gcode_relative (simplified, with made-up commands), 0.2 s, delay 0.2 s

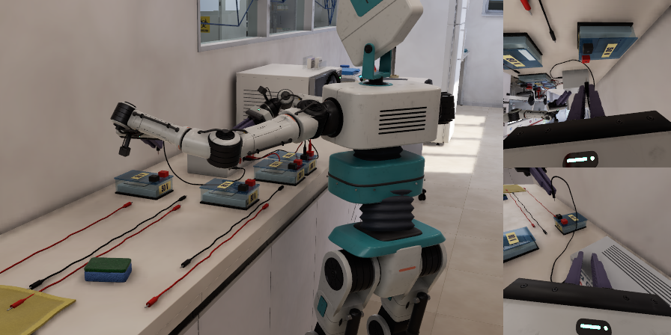R 531 286 1055, 5 87 -50, 100 -6 0, 20. L 366 599 1100, 68 -54 -50, 62 78 0, 10. Base. Camera -1421 1137 1538, 87 -42 -27, -43 -90 1

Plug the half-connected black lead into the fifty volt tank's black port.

T2 G91 G1 X3.0 Y4.4 Z-13.8 A0.9 B0.9 C0.0 S0.0
